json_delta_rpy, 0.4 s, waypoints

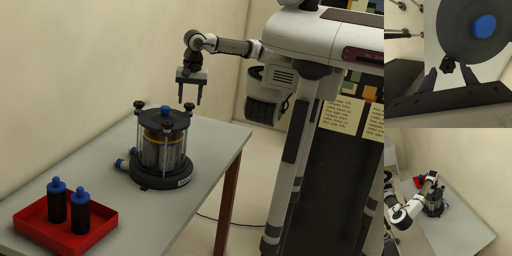R 545 -152 276, -1 0 -100, 93 37 -1, 56. Base. Camera -6 1224 880, 32 -84 -43, -91 -40 9

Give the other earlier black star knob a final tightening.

{"arm": {"position": {"x": 0.1, "y": -0.3, "z": -17.9}, "rotation": {"roll": -0.1, "pitch": -0.4, "yaw": 0.0}, "grip": 0.14}}
